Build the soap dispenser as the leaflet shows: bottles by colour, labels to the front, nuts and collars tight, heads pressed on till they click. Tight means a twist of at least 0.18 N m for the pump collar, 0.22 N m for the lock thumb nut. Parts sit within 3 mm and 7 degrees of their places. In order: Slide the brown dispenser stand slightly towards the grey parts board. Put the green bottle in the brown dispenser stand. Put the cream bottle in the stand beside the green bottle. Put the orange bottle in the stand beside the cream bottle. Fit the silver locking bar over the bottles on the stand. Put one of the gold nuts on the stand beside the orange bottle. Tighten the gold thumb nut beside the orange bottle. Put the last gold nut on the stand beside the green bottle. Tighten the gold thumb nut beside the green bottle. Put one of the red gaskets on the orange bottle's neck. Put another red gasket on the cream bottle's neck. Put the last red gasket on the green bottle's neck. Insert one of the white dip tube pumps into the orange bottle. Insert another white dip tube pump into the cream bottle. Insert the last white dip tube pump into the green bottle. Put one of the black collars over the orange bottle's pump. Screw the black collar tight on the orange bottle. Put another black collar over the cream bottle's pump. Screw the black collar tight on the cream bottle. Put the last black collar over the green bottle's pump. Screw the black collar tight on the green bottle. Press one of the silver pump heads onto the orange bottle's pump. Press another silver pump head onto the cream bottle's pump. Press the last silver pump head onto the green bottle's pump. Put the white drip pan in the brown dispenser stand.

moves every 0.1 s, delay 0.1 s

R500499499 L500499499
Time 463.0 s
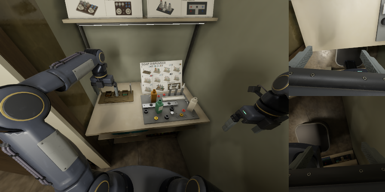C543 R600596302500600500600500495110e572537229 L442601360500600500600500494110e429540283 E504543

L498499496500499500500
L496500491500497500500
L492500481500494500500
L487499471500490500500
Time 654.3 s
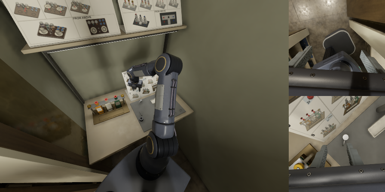C548 R484653405503598520598500482044e525555343 L399600195500600500480500598110e470547164 E455548

R557502518493500502500
R555503518493500502500
R555503518493500501500e523516508
R553502517493500501500
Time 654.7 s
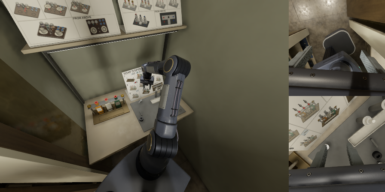C548 R507655413501600510598501482044e534559344 L399600195500600500480500598110e470547164 E455548

R549501515494500501500
R540501512495500501500
R527501508
R516500505498500500500
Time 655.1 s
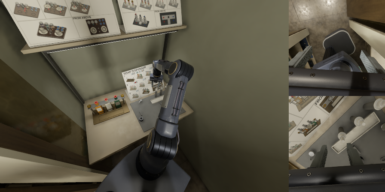C548 R525655419500600501598501482044e541566348 L399600195500600500480500598110e470547164 E455548

R508499502
hold
hold
hold
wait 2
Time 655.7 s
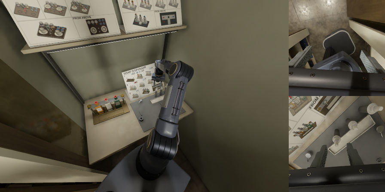C548 R528656420500600500598500482044e543568349 L399600195500600500480500598110e470547164 E455548

R498499499
hold
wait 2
R500505499
R501512499
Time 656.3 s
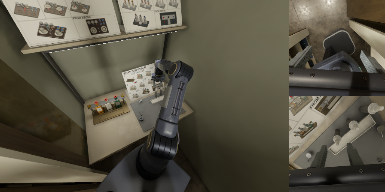C548 R528656420500600500598500482044e542568349 L399600195500600500480500598110e470547164 E455548

R501522499
R501525499
R500523498
R500515499
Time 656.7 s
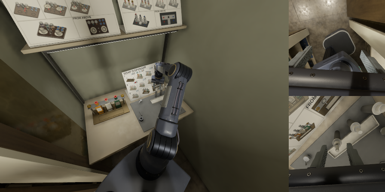C548 R528663420500600500598500482044e543571351 L399600195500600500480500598110e470547164 E455548

R500507499
hold
hold
R500498499501500500460
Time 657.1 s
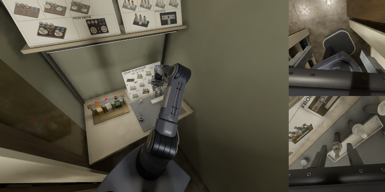C548 R528668420500600500598500482044e543573352 L399600195500600500480500598110e470547164 E455548

R500498499501500500460
R500499499500500500460
hold
R500500499500500500464
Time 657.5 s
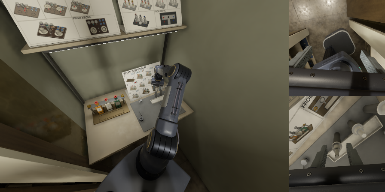C548 R528668420500600500598500482036e543573352 L399600195500600500480500598110e470547164 E455548

R500499499
hold
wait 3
R500493499
R500485499
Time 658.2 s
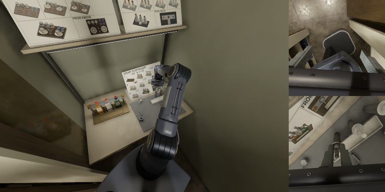C548 R528668420500600500598500482014e543572352 L399600195500600500480500598110e470547164 E455548

R500474499
R500466499
R500461500e501487490
R500462499
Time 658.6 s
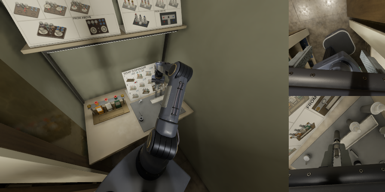C548 R528659420500600500598500482014e542568350 L399600195500600500480500598110e470547164 E455548

R500466499
R498470498
R490477494
R479484489
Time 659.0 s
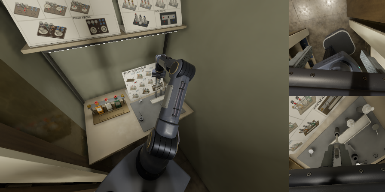C548 R528645420500600500598500482014e542564346 L399600195500600500480500598110e470547164 E455548

R465488482
R453488476
R444488471
R442490470e487487491
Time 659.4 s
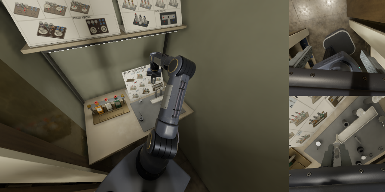C548 R515639414500600501598500482014e538558342 L399600195500600500480500598110e470547164 E455548

R440491470
R440492469499499500500
R440492469
R440492470
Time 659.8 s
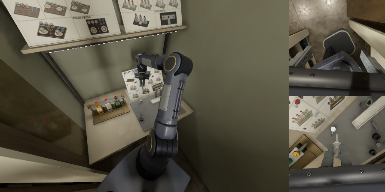C548 R488635399500600500599500483014e530552339 L399600195500600500480500598110e470547164 E455548

R441493471
R440493472
R439493472500499501500e474504506
R440492474e472507507
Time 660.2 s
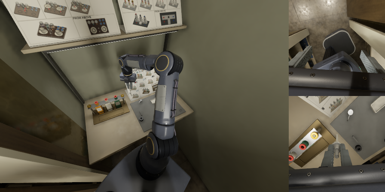C548 R464633388501600500599499483014e520552340 L399600195500600500480500598110e470547164 E455548

R438492475e466509508
R437493476e460511507
R437493479
R437493482
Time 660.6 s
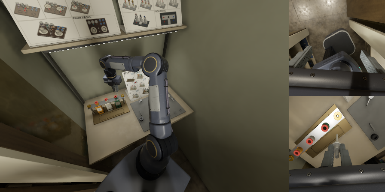C548 R438630377500600500599500484014e504557342 L399600195500600500480500598110e470547164 E455548

R435493485501499500500
R437493489
R443494491
R453495494
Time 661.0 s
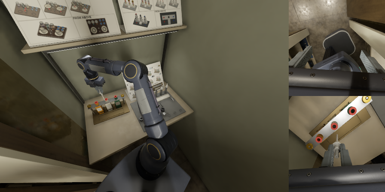C548 R415627372500600500599500484014e487564341 L399600195500600500480500598110e471547164 E455548

R468496496
R480497497
R492498499
hold
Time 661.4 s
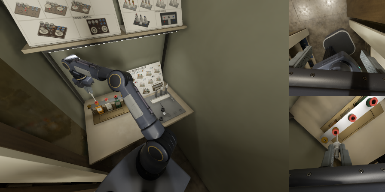C548 R401626370500600500599500484014e472572337 L399600195500600500480500598110e471547164 E455548

hold
hold
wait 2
R503500500
hold
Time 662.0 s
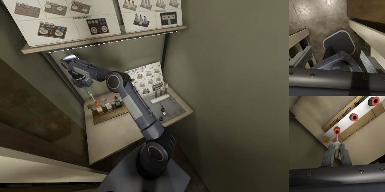C548 R400626370500600501599500484014e471573337 L399600195500600500480500598110e471547164 E455548

hold
R501499500
hold
R501500500
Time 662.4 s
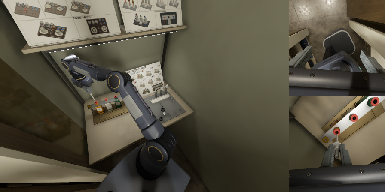C548 R400626370500600500599500484014e471573337 L399600195500600500480500598110e471547164 E455548

R501504500
R501508501
R502513502
R502517501499500501500
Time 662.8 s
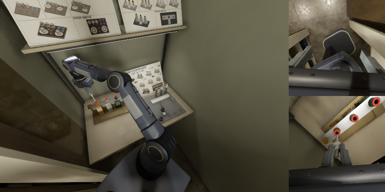C548 R400629370500600500599500484014e471573338 L399600195500600500480500598110e471547164 E455548

R501523500
R501529500e503509509
R501531500e502510508
R501529500e501509507
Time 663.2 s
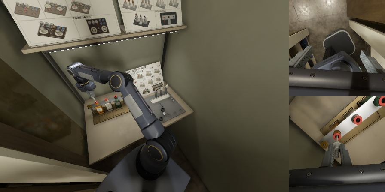C548 R400640371499600500599501484014e473576341 L399600195500600500480500598110e471547164 E455548

R501522499e500506504
R501516499e500505503
R502512500e500505503
R502513500
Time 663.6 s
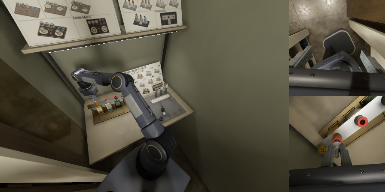C548 R400648371499600500599501484014e473578342 L399600195500600500480500598110e471547164 E455548

R501514499
R501513499
R501510499
R501506500
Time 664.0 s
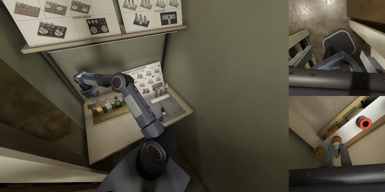C548 R400653371499600500599501484014e473580343 L399600195500600500480500598110e471547164 E455548

hold
hold
R501501500
hold
R501501500500500500515
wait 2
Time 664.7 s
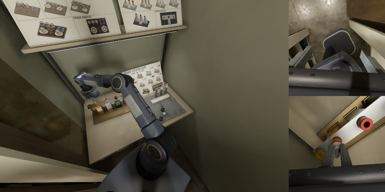C548 R400654371499600500599501484014e472580343 L399600195500600500480500598110e471547164 E455548

hold
hold
hold
R501497499
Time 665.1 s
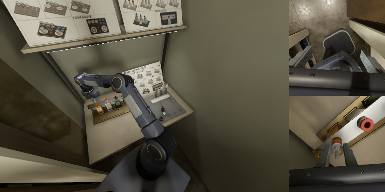C548 R400655371499600500599501484029e472581343 L399600195500600500480500598110e471547164 E455548

R501492499
R501486499
R501477500
R502471500
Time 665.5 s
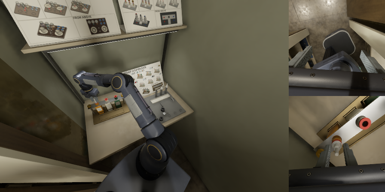C548 R400651371499600500599501484029e473579343 L399600195500600500480500598110e471547164 E455548

R508475502
R517484506500500500515
R532492512
R545496516
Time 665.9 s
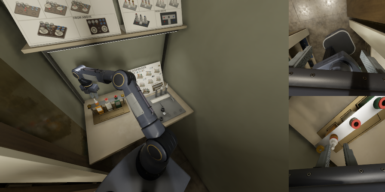C548 R404642372499600500599501484029e476575342 L399600195500600500480500598110e471547164 E455548

R556500521e546482513
R563503523e550483512
R565505524e549485509
R564505523e545487505
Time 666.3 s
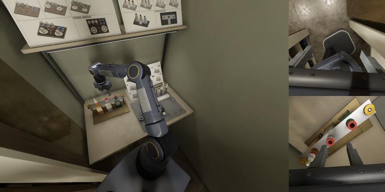C548 R427643381499600500599501484044e493567347 L399600195500600500480500598110e471547164 E455548

R564506523e543489502
R564506523e540491500
R565506524e538493499
R563506523e535496498
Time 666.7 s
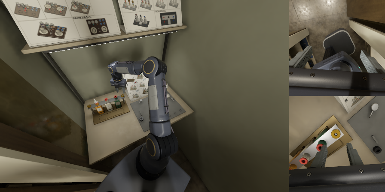C548 R452646392499600500599501484044e511562348 L399600195500600500480500598110e470547164 E455548

R565506524e533497497
R564506523e531499497
R564506523e529500498
R563506523e526503499
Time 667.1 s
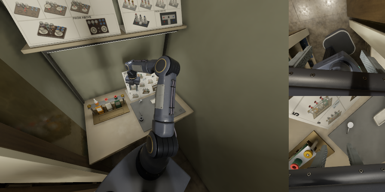C548 R478649402499600500599501485044e525561348 L399600195500600500480500598110e470547164 E455548

R564506524e525505499
R564506524e523508500
R564506523e522510502
R563506522e521512504
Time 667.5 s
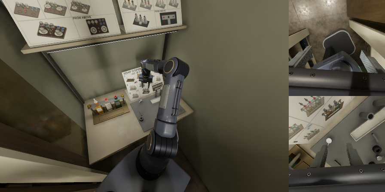C548 R504651413499600500599501485044e535563348 L399600195500600500480500598110e470547164 E455548

R563507522e520515505
R561507522e518519507
R556506521e516521507
R546504517
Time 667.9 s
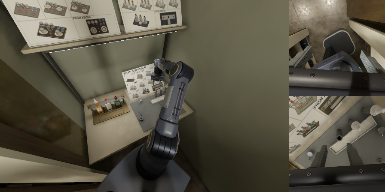C548 R529654422499600499599501485044e544569350 L399600195500600500480500598110e470547164 E455548

R533503512
R520501506
R509500503
hold
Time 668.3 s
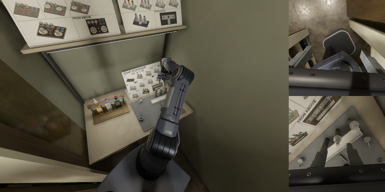C548 R541656427499600499599501484044e547576352 L399600195500600500480500598110e470547164 E455548

hold
hold
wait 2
R498498498
hold
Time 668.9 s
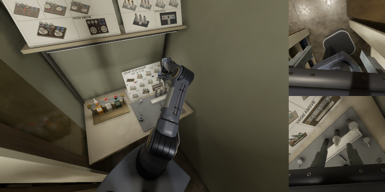C548 R541656427500600499599500484044e547576352 L399600195500600500480500598110e470547164 E455548

hold
hold
R501506499
R501513499501500499500
R501522498
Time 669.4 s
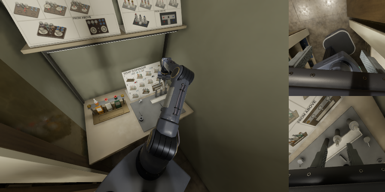C548 R541657427500600500599500484044e547577353 L399600195500600500480500598110e470547164 E455548

R500525498
R500523499
R500515499
R500506499
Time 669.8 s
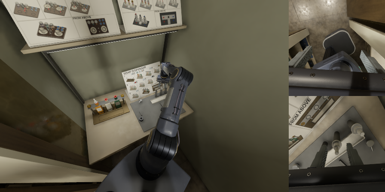C548 R541667427500600500599500485044e548580354 L399600195500600500480500598110e470547164 E455548

hold
R500499499
R500499499500500500460
R500499499500500500460
R500499499500500500460
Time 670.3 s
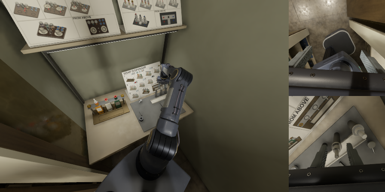C548 R541668427500600500599500484043e548580354 L399600195500600500480500598110e470547164 E455548

R500499499500500500465
hold
hold
hold
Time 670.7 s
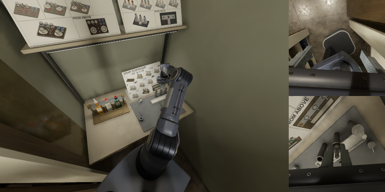C548 R542668427500600500599500484014e548580354 L399600195500600500480500598110e470547164 E455548

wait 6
R500493499
R500486499
R499475499
R499467499
R500462499
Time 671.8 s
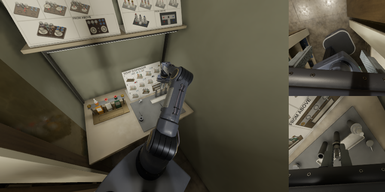C548 R541661427500600500599500484014e547576353 L399600195500600500480500598110e470547164 E455548

R500461499
R499466499
R498469498e500492495
R492477495
